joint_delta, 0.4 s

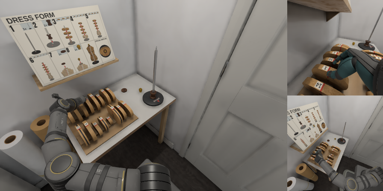R joints -45 85 -84 68 48 42 101, 696 -41 126, 66 -3 -75, -5 -100 0, 16, tips 12 19 105, 13 59 106, 5 36 63. Torso joints 438. Base. Camera -1 100 717, 52 -53 -67, -71 -71 0

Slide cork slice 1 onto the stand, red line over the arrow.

R504501502498501498499501t500500500i500500500m500500500 B500500500
